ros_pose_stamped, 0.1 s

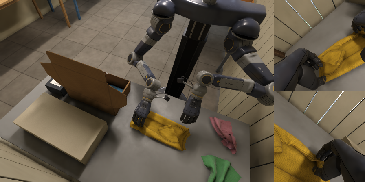R 547 -115 811, 32 0 -95, 95 0 32, 23, tips 15 28 124, 21 65 125, 4 66 125, -13 66 122, -27 68 110. L 457 87 901, 0 0 -100, -100 1 0, 25, tips 15 -27 124, 21 -66 125, 4 -67 125, -12 -66 122, -27 -69 109. Base. Camera 912 -22 1642, -55 -21 -81, -40 92 4
right_pose: {position: {x: 0.5469, y: -0.1153, z: 0.8110}, orientation: {x: 0.699, y: 0.696, z: 0.113, w: 0.114}}
right_gripper: {position: 0.0227}
right_thumb: {thumb_x: 0.0150, thumb_y: 0.0279, thumb_z: 0.1243}
right_index: {index_x: 0.0210, index_y: 0.0653, index_z: 0.1253}
right_middle: {middle_x: 0.0038, middle_y: 0.0658, middle_z: 0.1253}
right_ring: {ring_x: -0.0127, ring_y: 0.0658, ring_z: 0.1219}
right_little: {little_x: -0.0273, little_y: 0.0680, little_z: 0.1096}
left_pose: {position: {x: 0.4574, y: 0.0873, z: 0.9013}, orientation: {x: -0.705, y: 0.709, z: -0.001, w: 0.000}}
left_gripper: {position: 0.0248}
left_thumb: {thumb_x: 0.0153, thumb_y: -0.0268, thumb_z: 0.1243}
left_index: {index_x: 0.0211, index_y: -0.0663, index_z: 0.1255}
left_middle: {middle_x: 0.0042, middle_y: -0.0668, middle_z: 0.1254}
left_ring: {ring_x: -0.0120, ring_y: -0.0663, ring_z: 0.1219}
left_little: {little_x: -0.0273, little_y: -0.0690, little_z: 0.1089}
base: {forward: 0.0000, left: 0.0000, turn_left: 0.000}

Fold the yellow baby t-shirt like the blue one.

right_pose: {position: {x: 0.5390, y: -0.1150, z: 0.8110}, orientation: {x: 0.703, y: 0.701, z: 0.084, w: 0.088}}
right_gripper: {position: 0.0230}
right_thumb: {thumb_x: 0.0150, thumb_y: 0.0274, thumb_z: 0.1249}
right_index: {index_x: 0.0212, index_y: 0.0658, index_z: 0.1257}
right_middle: {middle_x: 0.0040, middle_y: 0.0653, middle_z: 0.1254}
right_ring: {ring_x: -0.0128, ring_y: 0.0659, ring_z: 0.1218}
right_little: {little_x: -0.0272, little_y: 0.0681, little_z: 0.1096}
left_pose: {position: {x: 0.4573, y: 0.0875, z: 0.9014}, orientation: {x: -0.705, y: 0.709, z: -0.001, w: 0.000}}
left_gripper: {position: 0.0250}
left_thumb: {thumb_x: 0.0152, thumb_y: -0.0260, thumb_z: 0.1246}
left_index: {index_x: 0.0211, index_y: -0.0665, index_z: 0.1255}
left_middle: {middle_x: 0.0044, middle_y: -0.0672, middle_z: 0.1257}
left_ring: {ring_x: -0.0120, ring_y: -0.0664, ring_z: 0.1220}
left_little: {little_x: -0.0270, little_y: -0.0685, little_z: 0.1087}
base: {forward: -0.0002, left: -0.0002, turn_left: 0.000}
